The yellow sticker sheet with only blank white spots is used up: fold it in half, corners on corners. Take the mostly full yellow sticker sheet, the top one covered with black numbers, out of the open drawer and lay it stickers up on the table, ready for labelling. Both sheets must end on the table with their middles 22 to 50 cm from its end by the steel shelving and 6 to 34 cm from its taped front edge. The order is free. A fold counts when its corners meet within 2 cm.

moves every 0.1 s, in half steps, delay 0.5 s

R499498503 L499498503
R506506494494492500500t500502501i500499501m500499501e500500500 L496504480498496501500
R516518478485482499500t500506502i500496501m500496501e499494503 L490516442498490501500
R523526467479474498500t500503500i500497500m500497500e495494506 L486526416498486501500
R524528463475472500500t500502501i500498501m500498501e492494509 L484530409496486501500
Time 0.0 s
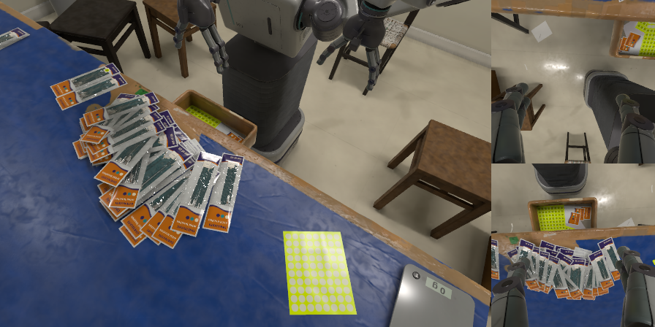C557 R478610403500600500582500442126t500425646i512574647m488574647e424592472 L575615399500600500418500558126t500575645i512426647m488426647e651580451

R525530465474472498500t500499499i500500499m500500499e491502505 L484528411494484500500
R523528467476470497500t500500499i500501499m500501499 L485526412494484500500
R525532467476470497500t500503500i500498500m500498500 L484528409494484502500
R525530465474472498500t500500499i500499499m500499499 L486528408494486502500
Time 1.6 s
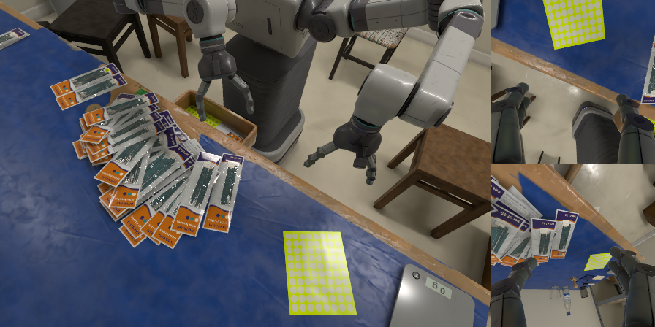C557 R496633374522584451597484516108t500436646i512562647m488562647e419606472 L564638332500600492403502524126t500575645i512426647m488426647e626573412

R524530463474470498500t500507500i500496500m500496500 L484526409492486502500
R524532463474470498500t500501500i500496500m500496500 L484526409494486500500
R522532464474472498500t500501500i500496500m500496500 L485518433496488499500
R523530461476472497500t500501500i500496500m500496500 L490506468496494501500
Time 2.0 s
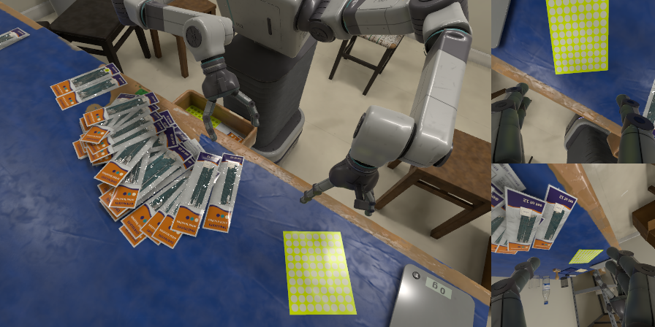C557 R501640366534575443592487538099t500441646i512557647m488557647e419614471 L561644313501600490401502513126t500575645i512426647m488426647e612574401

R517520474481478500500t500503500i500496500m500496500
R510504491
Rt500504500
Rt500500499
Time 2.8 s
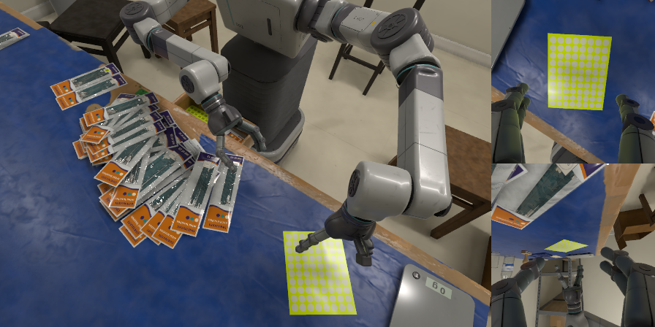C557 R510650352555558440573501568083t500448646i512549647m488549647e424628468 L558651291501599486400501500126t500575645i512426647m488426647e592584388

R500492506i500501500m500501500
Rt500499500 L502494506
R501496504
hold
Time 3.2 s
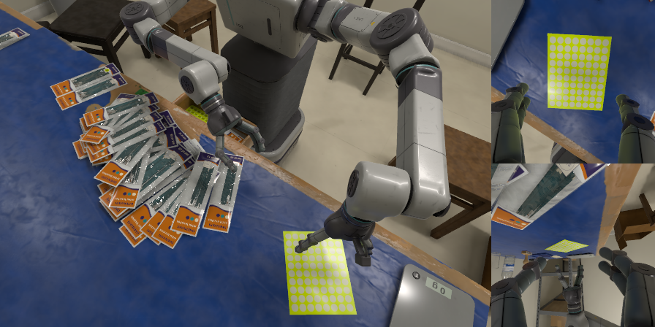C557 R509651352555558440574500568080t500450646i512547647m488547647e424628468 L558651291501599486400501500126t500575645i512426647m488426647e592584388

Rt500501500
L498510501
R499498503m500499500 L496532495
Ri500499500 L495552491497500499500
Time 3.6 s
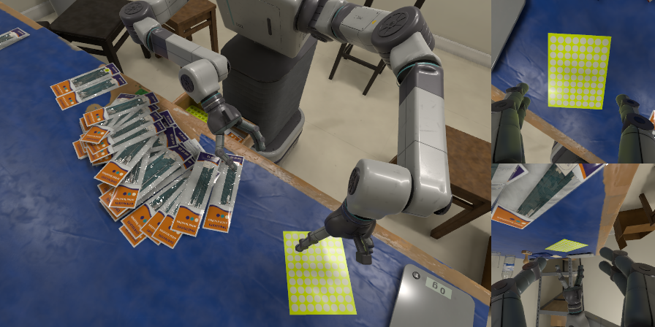C557 R509650352555558440574500568080t500451645i512548647m488548647e424628468 L558651292501599486400501500126t500575645i512426647m488426647e593583388

R499500503 L494556489
R499498503 L494554489498502501500
R497498503 L496552489498502501500
R499500503t500502500i500498500m500498500 L497550490
Rt500500501i500499500m500499500 L496542493
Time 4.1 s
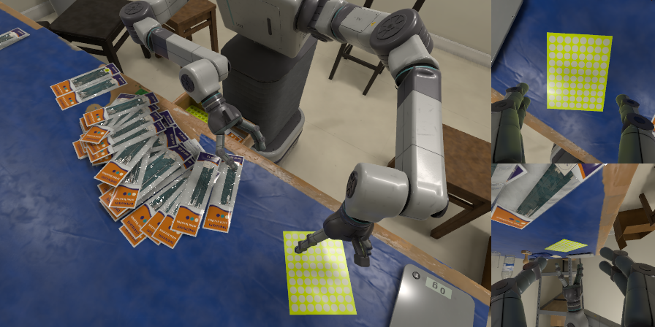C557 R509650353555558440574500568079t500451645i512548646m488548646e424628468 L558654291501599486400502500126t500575645i512426647m488426647e592585387

R499498503t500502500i500498500m500498500 L497532497
R499498503t500499500i500499500m500499500 L498522501
Rt500501500i500498500m500498500 L499514503498500501500
R499500504t500499500i500499500m500499500 L499510504
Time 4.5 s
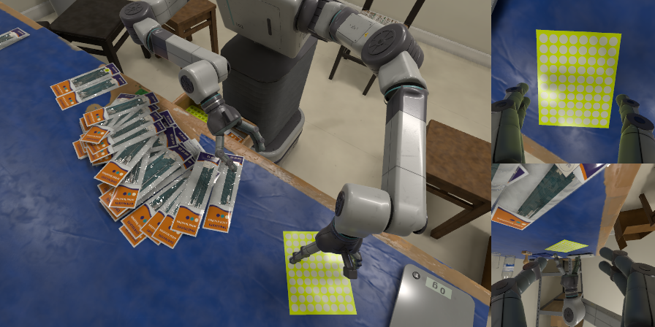C557 R509651352555558440574500568079t500451645i512547646m488547646e424628468 L557667288502599485400502501126t500575645i512426647m488426647e589591385

R499500503t500502500i500498500m500498500 L495508516500492500500
Rt500500499i500500501m500500501 L486506534504482501500
R498500501t500502500i500500501m500500501 L479506546506472500500
Rt500499500i500501500m500501500 L478506551507470502500m500502501
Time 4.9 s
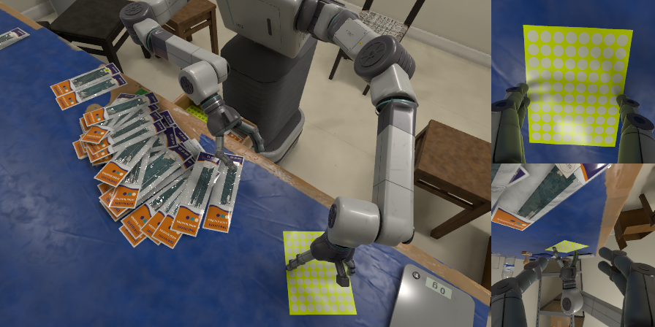C557 R509652352555558440574500568076t500452646i512546646m488546646e424628468 L556675286502599485400502501126t500575645i512426647m488426647e587596383

R499500503t500501500i500500499m500500499 L477506553507468502500
Ri500501499 L477506553507470502500m500504502
R499500503t500502500i500499500m500499500 L475506552507470502500m500505502
Rt500501500 L475506554508468504500m500506502
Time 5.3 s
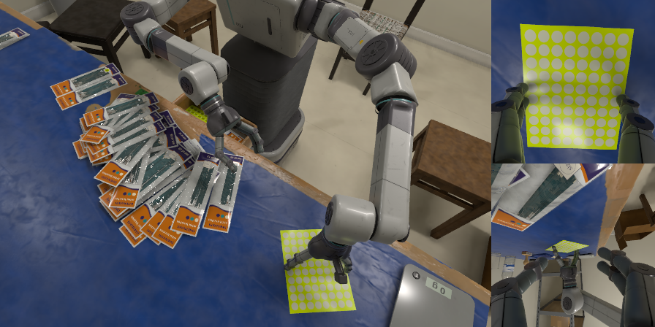C557 R509652352555558440574500568074t500453645i512544647m488544647e424629468 L554675288501599485400501495126t500575645i512426647m488425646e588594383

R498498501t500501500 L477506553508468504500
R498498501 L478506551508468504500m500507503
R499500503t500501500i500499500m500499500 L476506552508468504500e503498501
R499500503 L475506552508468504500m500507503e510508499
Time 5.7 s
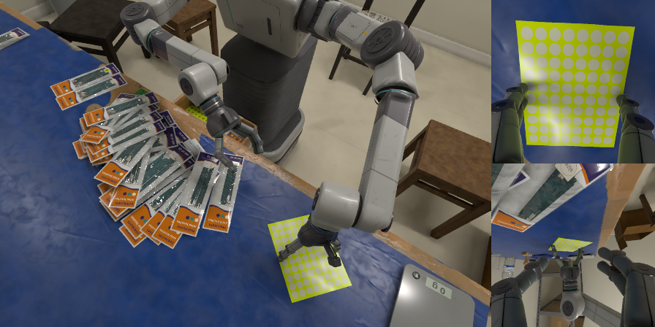C557 R509653352555558440574500568074t500454645i512545646m488545646e424629468 L550676297503599489403500475126t500575645i512426646m488423645e589589385

Rt500503500i500498500m500498500 L477506553508468504500
R499500503t500501500i500499500m500499500 L478506551508468504500
L484506541506476505500
L491506524t500498501m500506502
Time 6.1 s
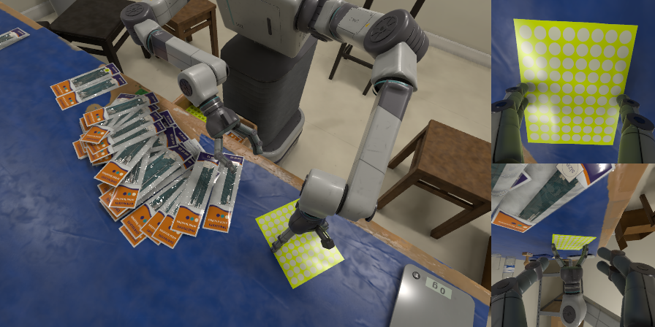C557 R508653352555558440574500568072t500455645i512544647m488544647e424629468 L544676308503600495412500452126t500575645i512426647m488424646e589583388

Lm500505502
hold
Lt500498501i500499500
Lt500497501i500501500
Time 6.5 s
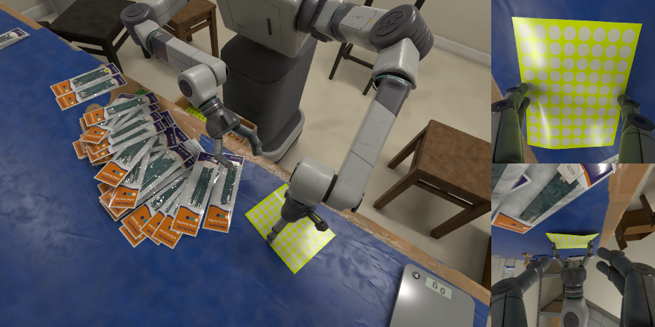C557 R508654352555558440574500568069t500456645i512543647m488543647e424630468 L540676316502600499423501436126t500576645i512427647m488426647e591582389

Lm500502501
L502502506t500493503i500504502m500504502
Lt500489504i500508503m500507503
L502500506t500489504m500508503
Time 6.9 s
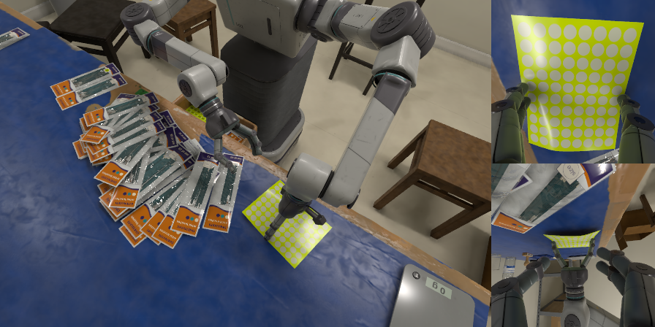C557 R508654352555558440574500568069t500456645i512543647m488543647e424630468 L538676318501600500426501432126t500576645i512426647m488427647e592581389

Lm500507502
L502502506
Li500504501m500504501
hold
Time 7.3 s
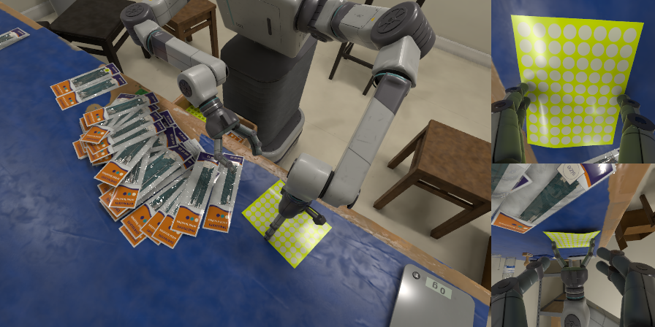C557 R508654352555558440574500568069t500456645i512543647m488543647e424630468 L538676318500600500426500432126t500575645i512427647m488426647e592581389

Lt500495501
hold
Lm500504501
Lt500495501i500504501
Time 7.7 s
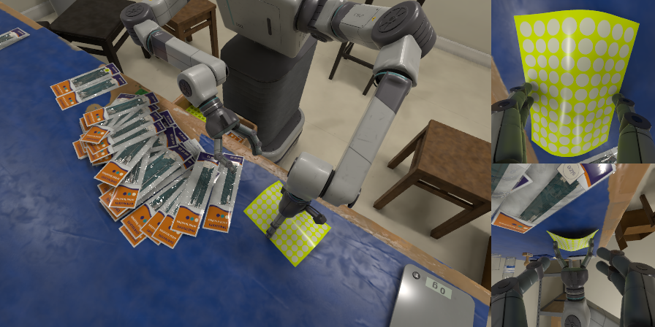C557 R508653352555558440574500568069t500456645i512543647m488543647e424630468 L538675319500600500426500432121t500569648i512431648m488431649e592581389

hold
L501502504
Lm500504500
hold
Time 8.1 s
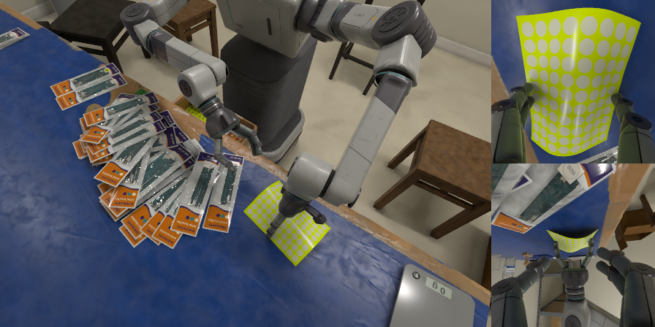C557 R508653352555558440574500568069t500456645i512543647m488543647e424630468 L538675319500600500426500432118t500567648i512432649m488431649e592581389

Lt500496500i500503500
Lt500495500i500504500m500503500
Lm500503500
L502502506501500497500t500495500i500505500m500504500
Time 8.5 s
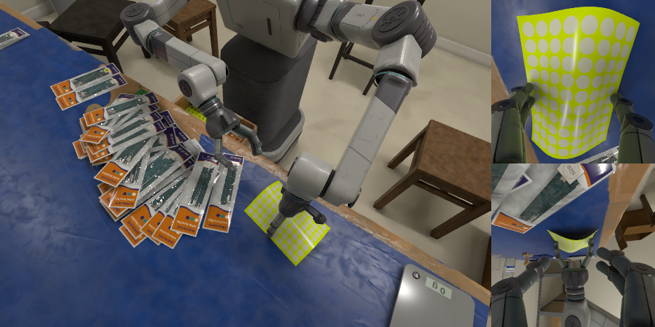C557 R508653352555558440574500568069t500456645i512543647m488543647e424630468 L538675319500600500426500432116t500566648i512434649m488433649e592581389

Lt500495500i500505500m500504500
L501500504t500494500i500505500m500504500
Lt500494500i500504500m500504500
Lt500494500i500504500m500504500
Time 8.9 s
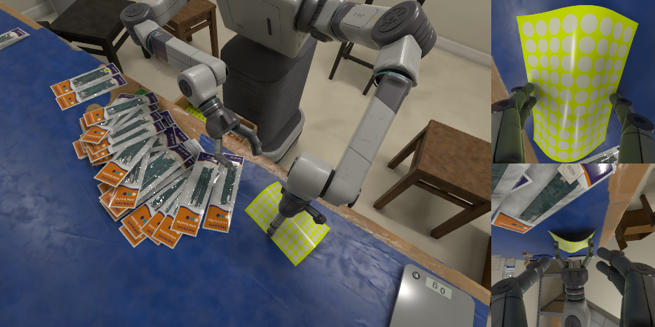C557 R508654352555558440574500568069t500456645i512543647m488543647e424630468 L538675319500600500426500432112t500564648i512435648m488436648e592581389

Ri500499500m500499500 Lt500494500i500504500m500504500
R504502499 Lt500494500i500504500m500504500
R508506493t500501500 Lt500495500i500504500m500504500
R512510490t500503500i500498500m500498500 Lt500495500i500504500m500504500
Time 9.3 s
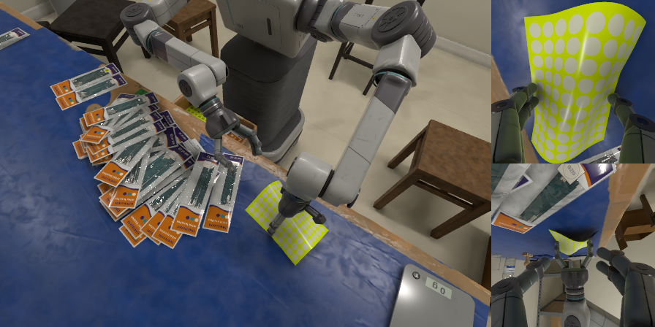C557 R508654352555558440574500568069t500456645i512543647m488543647e424630468 L538675319500600500426501432105t500561647i512439648m488439648e592581389

R512512490t500501500i500499500m500499500 Lt500495500i500504500m500505500
R512512492t500502500i500498500m500498500 Lt500495500i500505500
R512512490i500499500m500499500 Lt500495500i500505500m500505500
R512510490t500502500i500498500m500498500e522500489 Lt500494500i500505500m500505500
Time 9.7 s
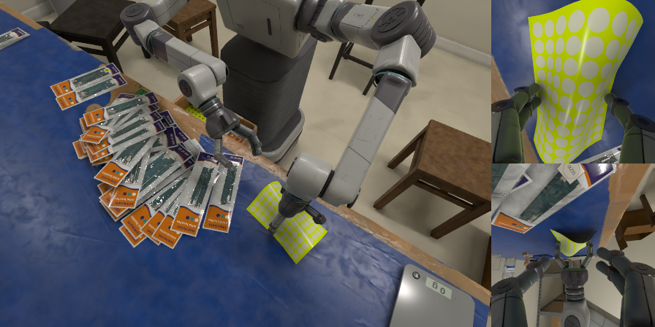C557 R508654351555558440574500568069t500456645i512542647m488542647e425630468 L538675319501600500426501432095t500556647i512444648m488443648e592581389

R512510490t500501500i500499500m500499500 Li500505499m500505499
R510508491t500502500i500498500m500498500 Lt500494499i500505499m500505499
R512510492t500501500i500499500m500499500 Lt500494499i500505499m500505499
R512510490t500502500i500498500m500498500 Lt500493499i500505499m500506499
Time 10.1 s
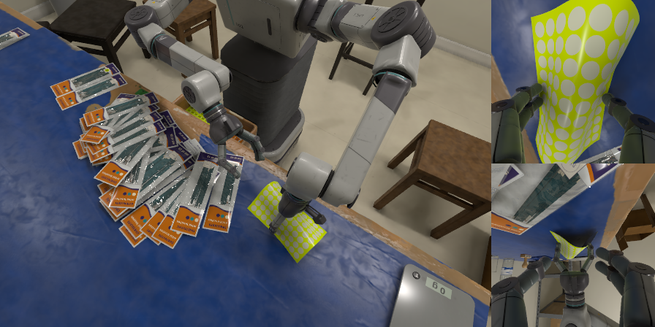C557 R511657349555558440574500568066t500458645i512541647m488541647e427631467 L538675319501600501426501432089t500553647i512447648m488446648e592581389

R512510490t500501500i500499500m500499500 Lt500493500i500506500m500506500
R509508495t500502500i500498500m500498500 Lt500493500i500506500m500506500
Rt500501500i500499500m500499500 Lt500491499i500508500m500508500
R499498503t500499500 L502498506t500491499i500508500m500508500
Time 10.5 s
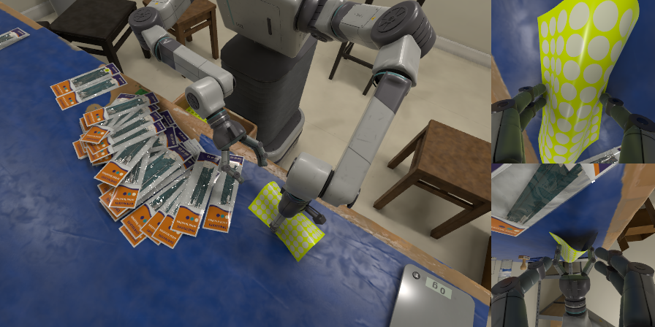C557 R513660346555558440574500568063t500460645i512540647m488540647e432631464 L538675319501600500426501432078t500548646i512453647m488452647e592581389

Rt500499500 Lt500491499i500508499m500509499
Lt500492499i500508499m500509499
Lt500493499i500508499m500508499
L501496502t500493499i500508499m500507499
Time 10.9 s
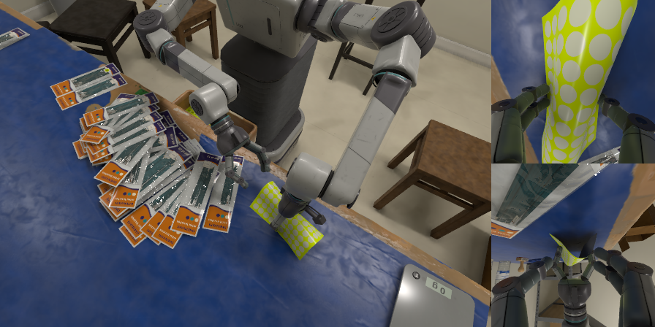C557 R515662344555558440574500568060t500461645i512539647m488538647e434632463 L538675319501600501426501432065t500541646i512459647m488458647e592581389

Lt500494500i500507500m500506500
Lt500494500i500506500m500506500
Lt500495500i500505500m500505500
Lt500495499i500505499m500505499
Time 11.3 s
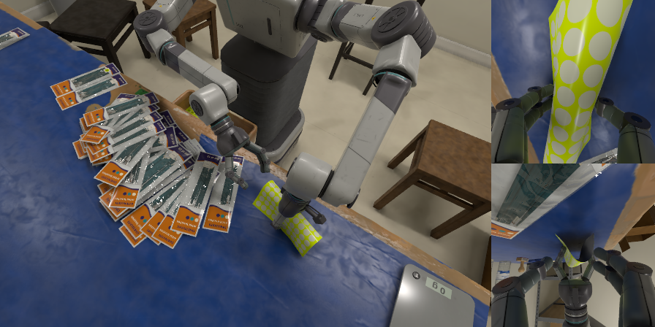C557 R515662344555558440574500568060t500461645i512538647m488538647e434632463 L538675319501600501426501432048t500532644i512467646m488467646e592581389

Lt500495499i500505499m500505499
Li500505500m500505500
Lt500497500
Lt500497500i500503500m500503500
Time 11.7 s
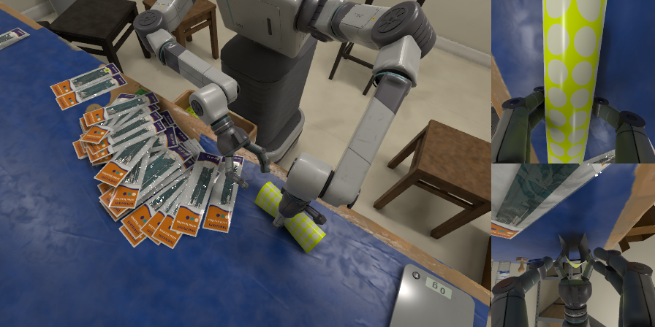C557 R515662344555558440574500568060t500461645i512538647m488538647e434632463 L539675319501600501426501432032t500524644i512475645m488475645e592581389

Lt500496500i500504500m500504500
hold
Lt500497500i500504500m500504500
Lt500497500i500504500m500504500
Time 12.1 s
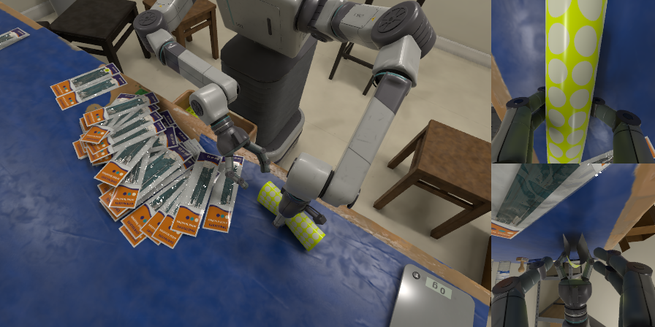C557 R515662344555558440574500568060t500461645i512538647m488538647e434632463 L539675319501600501426501432021t500519643i512480645m488480645e592581389

Lt500497499
Lt500497500
Lt500499500
Lt500501501
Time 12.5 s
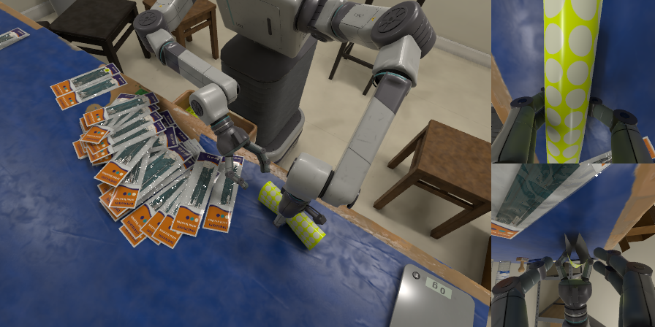C557 R515662344555558440574500568060t500461645i512538647m488538647e434632463 L539675319501600501426501432013t500514643i512485645m488484645e592581389

Li500500501m500499501
R506496500 Lt500503502i500499501
R522500491 Lm500498501
R536502480t500501500i500499500m500499500
R540504473t500505500i500496500m500496500
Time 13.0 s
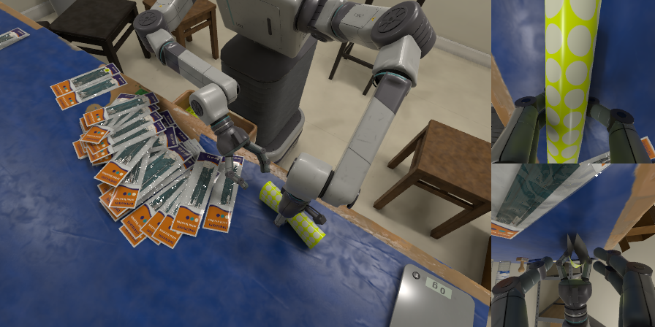C557 R515662344555558440574500568060t500461645i512538647m488538647e434632463 L538675319501600501426501432006t500511643i512488645m488488645e592581389

R537504470t500501500i500499500m500499500
R533504471t500504500i500497500m500497500 Li500499500
R524502476i500497500m500497500
R516498484t500503500
R508496493t500501500i500499500m500499500
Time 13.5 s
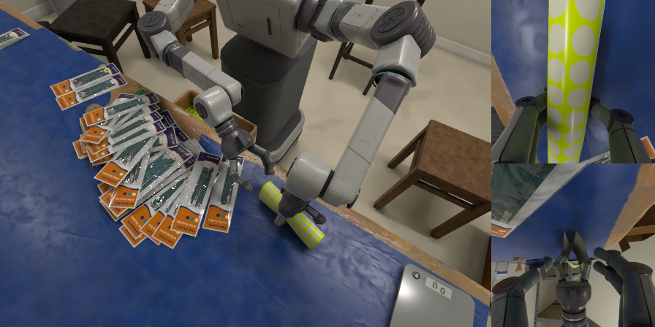C557 R519663341555558440574500568060t500461645i512538647m488538647e439632461 L538675319501600501426501432010t500514645i512487646m488486646e592581389

Ri500499500m500499500
R499496504
hold
hold
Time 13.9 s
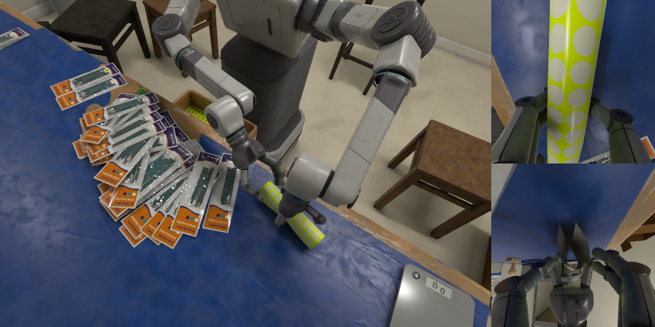C557 R526664335555558440573500568054t500465645i512535647m488535647e451631457 L539675319501600501426501432010t500514645i512487646m488486646e592581389

Rt500504499i500497499m500497499
Rt500503500i500497500m500497500
Rt500503500i500497500m500497500
Rt500500501i500499500m500499500
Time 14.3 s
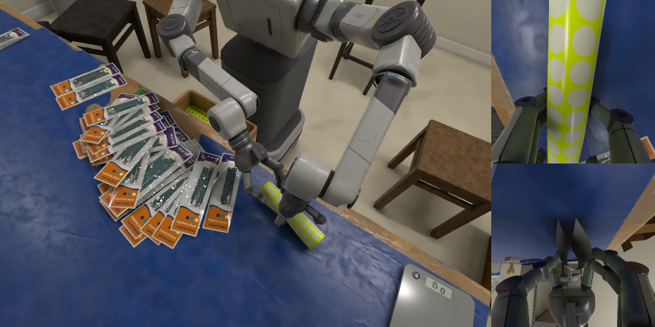C557 R527664333555558440574500568051t500466645i512534647m488534647e454631457 L539675319501600501426501432011t500514645i512486646m488486646e592581389

hold
R499496503t500501500
Rt500504499i500497500m500497500
Rt500503500
Rt500503500
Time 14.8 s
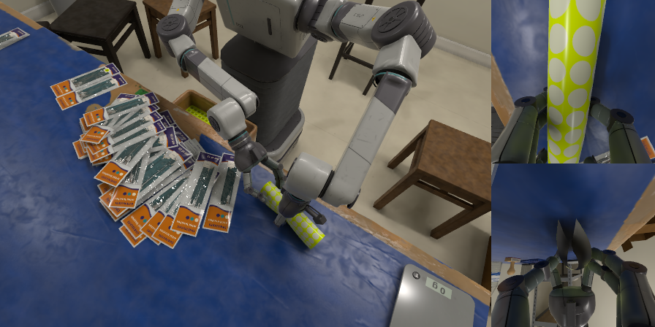C557 R527664333555558440574500568045t500468646i512531647m488531647e454631457 L539675319501600501426501432011t500514645i512486646m488486646e592581389

Rt500500501i500499500m500499500
Rt500501500
Rt500504499i500497500m500497500
Rt500502500
Rt500503500i500498500m500498500
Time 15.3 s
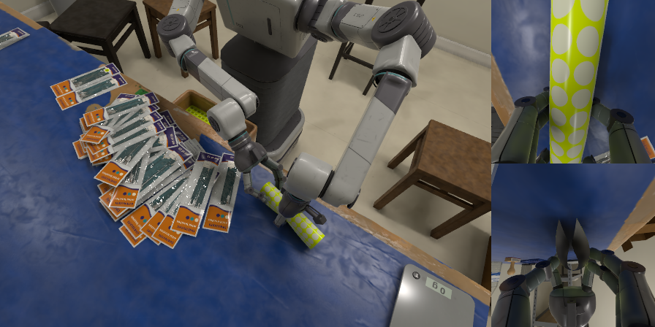C557 R527664333555558440574500568040t500471645i512528647m488528647e454631457 L539675319501600501426501432011t500514645i512486646m488486646e592581389

Rt500506499i500496499m500496499
Rt500510497i500493498m500494498
Rm500493499
R499494504t500506498i500494499
R497494503t500504500i500496500m500496500
Rt500503500i500497500m500497500
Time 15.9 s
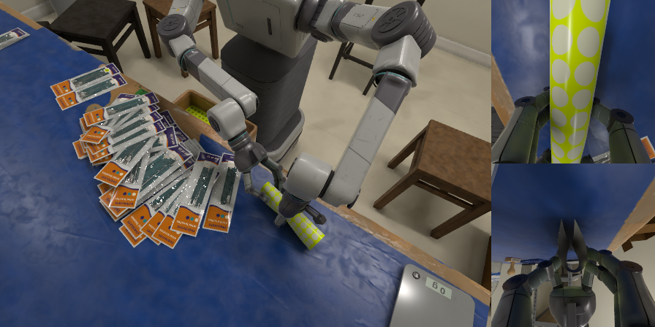C557 R527664333555558440574500568033t500475645i512525646m488525646e454631457 L539675319501600501426501432011t500514645i512486646m488486646e592581389

Rt500503500i500497500m500496499
Rt500503500i500497500
Rt500503500i500497500m500496500
Rt500503500i500497500m500497500 Lt500501500
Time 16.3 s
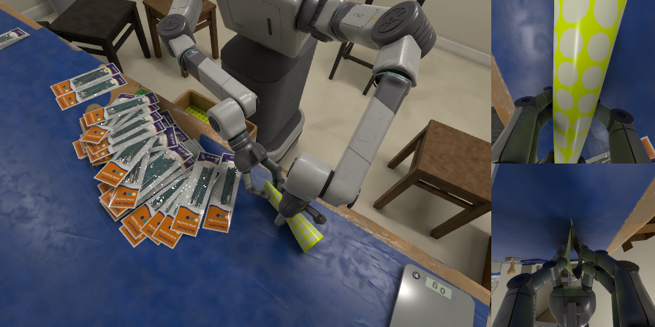C557 R527664333555558440574500568018t500483643i512519645m488519645e454631457 L539675319501600501426501432011t500514645i512486646m488486646e592581389

Rt500503500i500497500m500497500 Lt500502500i500499500
R499494503t500503500i500497500m500497500 Lt500504501i500497501m500497501
Ri500497500m500497500 Lt500506501i500495501m500495501
Rt500503499i500497499m500497499 Lt500506501i500495500m500495500
Rt500503499i500497499m500497499 Lt500506501i500495500m500495500
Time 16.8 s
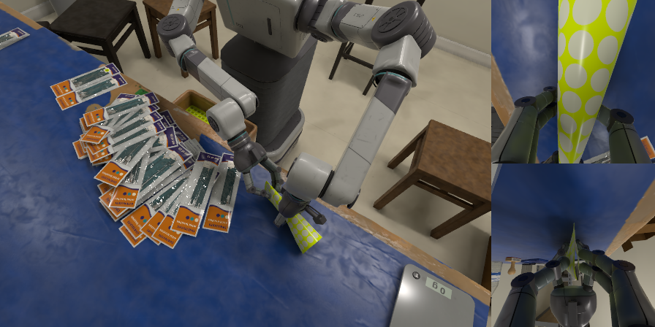C557 R527664333555558440574500568010t500488643i512515645m488515645e454631457 L539675319501600501426501432011t500514645i512486646m488486646e592581389

Rt500503499
Ri500498500m500498500 Lt500504501m500499500
Rm500498500 Lt500505501m500499500
Ri500498500 Lt500507501i500498500m500498500
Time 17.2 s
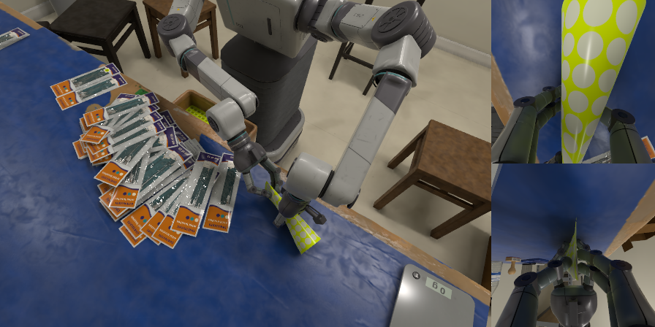C557 R526664332555558440574500568004t500491643i512512645m488512645e454631457 L539675319501600501426501432015t500516645i512484647m488484647e592581389

Rt500502500m500498500 L501498504
Lt500506500
Rt500501500i500499500m500499500 Lt500505500i500499500m500498500
Lt500507500i500497500m500497500
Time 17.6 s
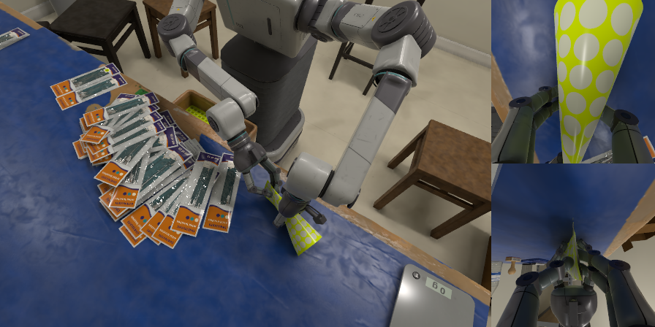C557 R526664333555558440574500568000t500493642i512509644m488509644e454631457 L539675319501600501426501432023t500520645i512480647m488480647e592581389

Rt500499501i500501501m500501501
Rt500498501 L501496504t500508500i500494500m500495500
Rt500497501i500502501m500502501 Lt500505500i500494500m500497500
Rt500498501 Lt500507500i500493500m500494500
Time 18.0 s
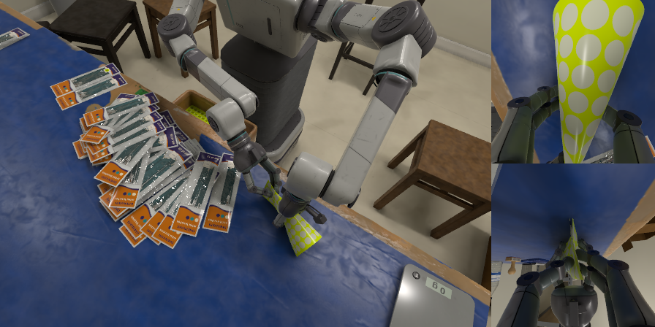C557 R526664333555558440574500568000t500493643i512509644m488508645e454631457 L539675319501600501426501432029t500524645i512478647m488478647e592581389

hold
Rt500499501 Lt500506500i500494500m500494500
Lt500501500
Li500495500m500494500
